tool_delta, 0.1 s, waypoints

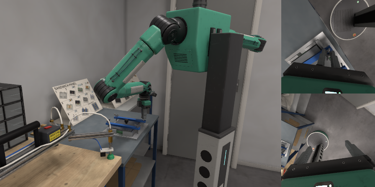R 517 89 1613, 0 100 -1, 93 0 36, 110. L 32 463 1247, 1 100 -1, 44 -1 -90, 17. Base. Camera 550, 1 24 97, 100 -2 0

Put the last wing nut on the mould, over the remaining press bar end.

R501500500500499500500 L500500500500500500483 B500500500
